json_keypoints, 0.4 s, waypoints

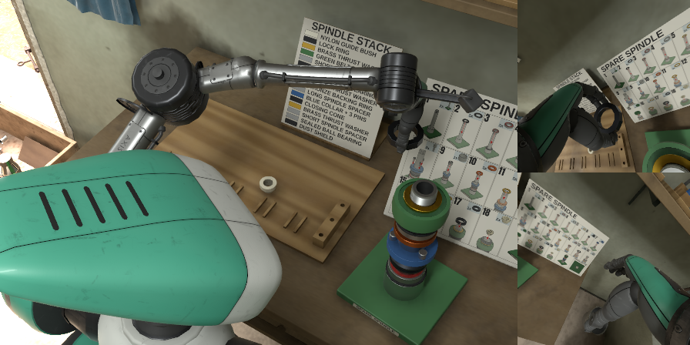R 467 -407 404, 2 0 -100, 100 3 2, 96, tips 15 -12 123, 21 106 124, 4 106 125, -13 107 122, -28 104 102. L 576 -47 307, 2 1 -100, -95 -30 -2, 54, tips 15 -12 124, 24 -81 125, 6 -81 125, -10 -43 56, -22 -42 51. Base. Camera -149 -341 1050, 51 44 -74, 61 -79 -5
{"right": {"points": [464.5, -406.5, 524.1, 408.9, -408.4, 403.0, 524.8, -404.7, 405.3], "thumb": [14.9, -12.0, 123.1], "index": [21.1, 105.6, 124.2], "middle": [3.9, 106.3, 125.3], "ring": [-12.5, 106.7, 121.6], "little": [-28.1, 104.4, 102.2]}, "left": {"points": [573.5, -48.2, 426.8, 540.6, -57.9, 306.0, 611.2, -35.9, 307.6], "thumb": [15.4, -12.0, 124.3], "index": [24.4, -80.8, 125.2], "middle": [6.5, -81.0, 125.1], "ring": [-10.0, -42.6, 56.1], "little": [-21.8, -41.7, 51.0]}, "base": [0.0, 0.0, 0.000]}

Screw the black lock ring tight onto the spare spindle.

{"right": {"points": [463.8, -406.4, 524.7, 408.3, -408.3, 403.5, 524.3, -404.6, 405.9]}, "left": {"points": [503.7, -111.5, 463.9, 476.1, -112.1, 343.5, 535.0, -109.6, 344.4], "thumb": [16.4, -34.0, 121.2], "index": [23.4, -70.9, 124.2], "middle": [6.2, -69.8, 122.8], "ring": [-10.1, -42.9, 56.0], "little": [-21.4, -41.7, 50.9]}, "base": [0.0, -0.1, 0.000]}
